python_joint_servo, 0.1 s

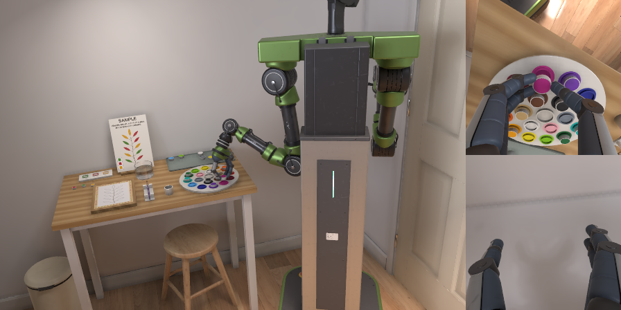R joints 0 15 138 0 -110 0, 618 -222 1156, 99 0 -13, 13 0 99, 126, tips 0 -75 146, 12 74 147, -12 74 147. L joints 74 -17 135 -35 -97 -127, 98 505 854, 0 0 -100, -74 67 0, 21, tips 0 19 145, 12 -19 146, -12 -19 146. Torso joints 576. Base. Camera -1658 30 1746, 89 21 -40, 20 -98 -7
right.servo_j([0.002, 0.267, 2.406, 0.001, -1.925, 0.003])
right.gripper.move(0.126)
right.move_thumb(0.000, -0.075, 0.146)
right.move_index(0.012, 0.074, 0.147)
right.move_middle(-0.012, 0.074, 0.147)
left.servo_j([1.289, -0.293, 2.362, -0.616, -1.692, -2.220])
left.gripper.move(0.021)
left.move_thumb(0.000, 0.019, 0.145)
left.move_index(0.012, -0.019, 0.146)
left.move_middle(-0.012, -0.019, 0.146)
torso.move(0.576)
base.move(0.000, 0.000, 0.000)

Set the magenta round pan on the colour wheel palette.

left.servo_j([1.292, -0.305, 2.351, -0.616, -1.671, -2.213])
left.gripper.move(0.007)
left.move_thumb(0.000, 0.008, 0.141)
left.move_index(0.012, -0.010, 0.143)
left.move_middle(-0.012, -0.010, 0.143)
